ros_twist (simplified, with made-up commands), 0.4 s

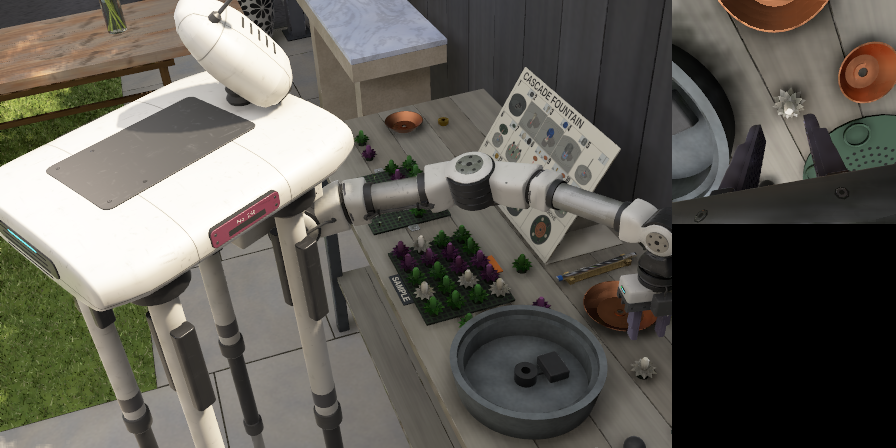R 492 -631 932, 0 1 -100, 74 -67 -1, 38. Base. Camera -524 -981 1959, 53 60 -60, 69 -72 -10

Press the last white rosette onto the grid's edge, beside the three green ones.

twist: {linear: {x: -0.003, y: -0.018, z: -0.141}, angular: {x: 0.00, y: 0.00, z: 0.02}}
gripper: {position: 0.038}
cmd_vel: {linear: {x: 0.000, y: 0.000}, angular: {z: 0.000}}
